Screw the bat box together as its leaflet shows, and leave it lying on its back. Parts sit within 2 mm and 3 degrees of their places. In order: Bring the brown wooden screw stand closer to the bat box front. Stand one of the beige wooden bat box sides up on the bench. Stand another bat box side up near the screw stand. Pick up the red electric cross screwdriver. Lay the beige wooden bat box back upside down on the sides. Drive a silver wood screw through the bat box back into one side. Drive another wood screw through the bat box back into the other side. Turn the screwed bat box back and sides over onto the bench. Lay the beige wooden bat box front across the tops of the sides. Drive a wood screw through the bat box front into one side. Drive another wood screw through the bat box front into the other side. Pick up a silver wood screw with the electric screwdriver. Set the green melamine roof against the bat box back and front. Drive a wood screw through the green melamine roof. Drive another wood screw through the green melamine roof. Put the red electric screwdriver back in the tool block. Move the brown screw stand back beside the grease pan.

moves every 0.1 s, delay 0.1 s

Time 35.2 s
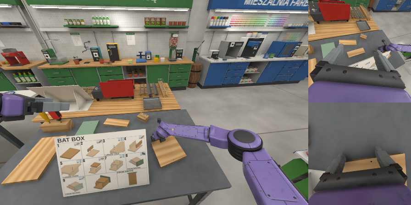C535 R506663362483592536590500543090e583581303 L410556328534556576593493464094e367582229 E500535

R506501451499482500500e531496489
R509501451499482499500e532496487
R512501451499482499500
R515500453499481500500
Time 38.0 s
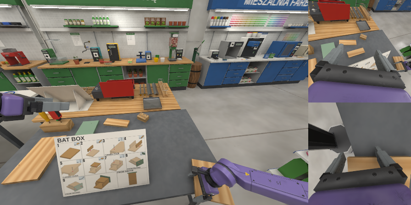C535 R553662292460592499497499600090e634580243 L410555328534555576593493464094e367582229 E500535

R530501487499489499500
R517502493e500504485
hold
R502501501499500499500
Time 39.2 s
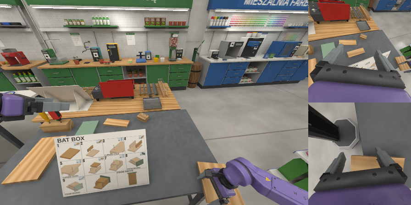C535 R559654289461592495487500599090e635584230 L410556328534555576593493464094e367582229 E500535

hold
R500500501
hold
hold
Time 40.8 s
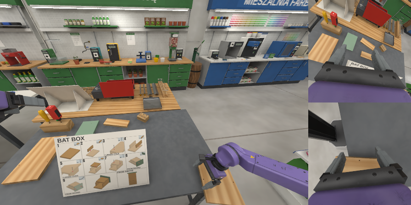C535 R558654304461592494486500599090e634576248 L381556324485566574592482535077e366580229 E500535

L470501494495477497500
L470501494495477497500
L471501494495477497500
L472501494495479497500
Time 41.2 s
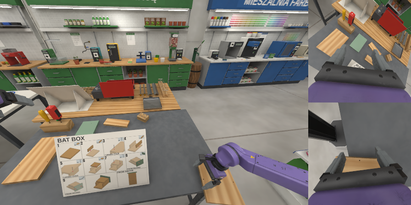C535 R558654304461592494486500599090e633577248 L371557321468571563578481560077e366577231 E500535

L481500496497485498500
L490500498
hold
hold
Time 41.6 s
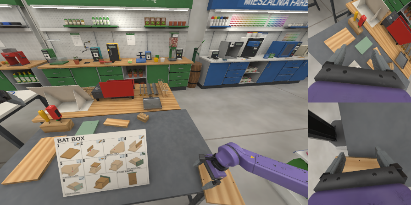C535 R558654304461592494486500599090e634577248 L366557320462573557569482570077e366575233 E500535

hold
B500500498
B501500491
B502500479
R501500500 L502500501 B503500467
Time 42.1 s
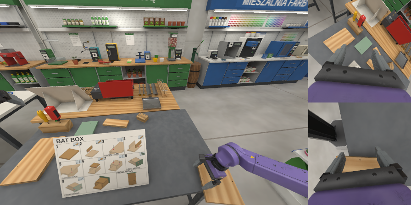C535 R558654304461592494486500599090e634577248 L366557320462573557569482570077e367575233 E500535

B504500457
R502500500 B505500448
L501500501 B505500439
R501500499 B506500432
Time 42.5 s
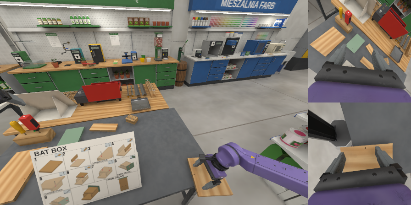C535 R559654303461592494486500599090e634577247 L366557320462573557569482570077e366575233 E500535

B506499425
L501499500 B507499420
L502499501 B507499416
B508499415
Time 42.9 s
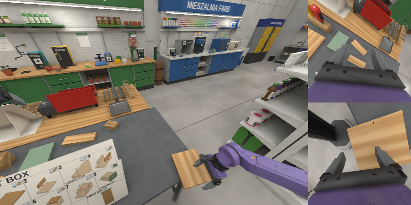C535 R559654303461592494486500599090e634577247 L366557321462573557569482570077e367575233 E500535

B508499414
B507499415
B507499418
L500500499 B506499422
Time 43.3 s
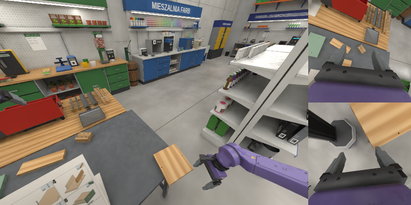C535 R559654303461592494486500599090e634577247 L366557321461573557569482570077e366575233 E500535

B506499427
B505499434
B505499442
L499500499 B504499451
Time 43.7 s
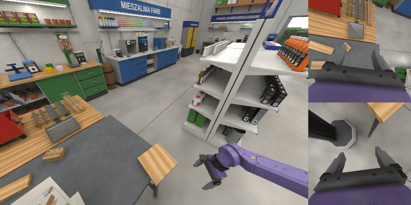C535 R559654303461592494486500599090e633577247 L366557321461573557569482570077e366575233 E500535

B503499461
R499500500 B502500472
L499499498 B501500484
L498500497
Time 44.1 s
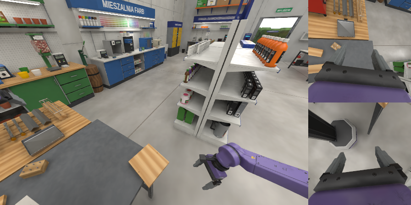C535 R558654303461592494486500599090e633577247 L366557321461573557569482570077e366575233 E500535

R499500500 L498500498
hold
hold
hold
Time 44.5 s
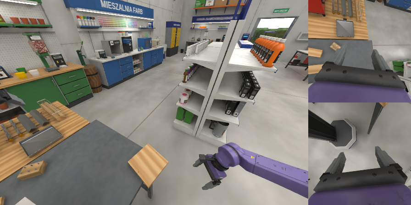C535 R558654303461592494486500599090e634577248 L366557320462573557569482570077e367575233 E500535

L490517510498494500500
L479534519496487501500
L470549525494482501500
L469552525494480501500
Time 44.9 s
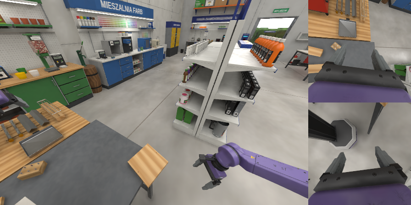C535 R558654304461592495486500599090e633577248 L360566325455575549560485579077e366575234 E500535

L470553520494480500500
L472553515494479500500
L473553509494479500500
L473555505495478500500
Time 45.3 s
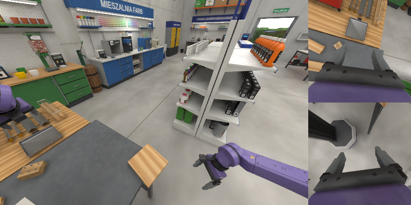C535 R558654303461592494486500599090e633577248 L349585331445578530538492592077e367574238 E500535

L474555500495478499500
L476556495496478498500
L478555489496479498500
L479556484497479498500
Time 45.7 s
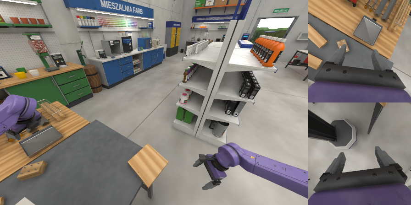C535 R558654303461592494486500599090e634577247 L341605330441580509512497599077e367574242 E500535

L481556480498479497500
L483556477498479496500
L485556473499480496500
L486555470499481496500
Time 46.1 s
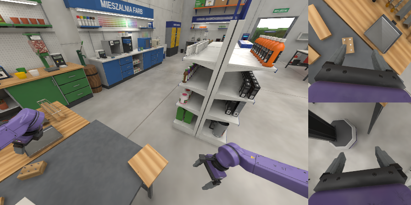C535 R558654303461592494486500599090e634577248 L334625322444583492486500599077e367576243 E500535

L488551470501483496500
L491544473501485496500
L494532480501489497500
L497519487501494498500
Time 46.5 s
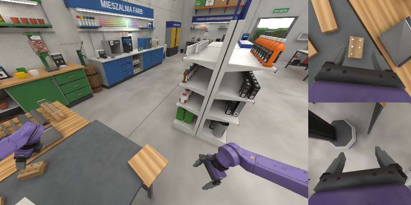C535 R558654304461592494486500599090e634577248 L331642312450585482467500594077e367578241 E500535

L499509494501497499500
L500503498500499499500
hold
hold
